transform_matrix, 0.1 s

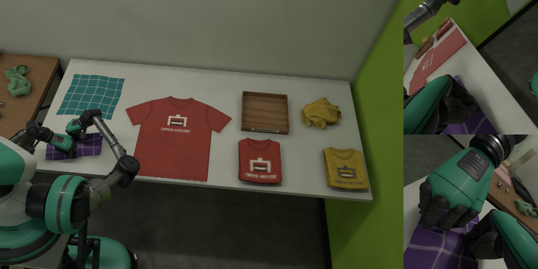R 519 6 815, 0 6 -100, -1 100 6, 0, tips 14 46 123, 22 48 125, 4 47 125, -13 47 122, -28 49 109. L 422 11 815, 1 -6 -100, -1 100 -6, 0, tips 15 -47 123, 21 -52 126, 5 -46 125, -13 -47 122, -28 -48 109. Base. Camera -387 -666 2262, 57 4 -82, 10 -99 2
right matrix: -1.000 -0.008 -0.003 0.519 -0.008 0.998 0.062 0.006 0.003 0.062 -0.998 0.815; gripper: 0.000; thumb: 0.014 0.046 0.123; index: 0.022 0.048 0.125; middle: 0.004 0.047 0.125; ring: -0.013 0.047 0.122; little: -0.028 0.049 0.109
left matrix: -1.000 -0.011 0.012 0.422 -0.011 0.998 -0.058 0.011 -0.012 -0.058 -0.998 0.815; gripper: 0.000; thumb: 0.015 -0.047 0.123; index: 0.021 -0.052 0.126; middle: 0.005 -0.046 0.125; ring: -0.013 -0.047 0.122; little: -0.028 -0.048 0.109
base: 0.000 0.000 0.000

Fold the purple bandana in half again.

right matrix: -1.000 -0.008 -0.004 0.519 -0.008 0.998 0.062 0.006 0.003 0.062 -0.998 0.835; thumb: 0.020 0.082 0.101; index: 0.018 0.027 0.114; middle: 0.005 0.035 0.118
left matrix: -1.000 -0.010 0.011 0.422 -0.011 0.998 -0.056 0.011 -0.011 -0.056 -0.998 0.833; thumb: 0.021 -0.082 0.102; index: 0.019 -0.027 0.114; middle: 0.005 -0.036 0.118
